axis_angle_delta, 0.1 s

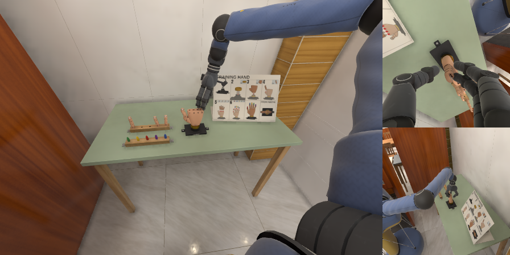R 747 -308 178, -1 22 -97, -69 70 17, 30, tips 0 -27 177, 15 26 178, -15 26 178. Base. Head -18 39. Camera 137 -33 562, 73 -24 -64, -32 -95 0

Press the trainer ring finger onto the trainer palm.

position: 0.0 0.0 0.1; gripper: 3.0; thumb: 0.0 0.0 0.0; index: 0.0 0.0 0.0; middle: 0.0 -0.1 0.0
base: 0.0 0.0 0.0
head: 0.1 0.0
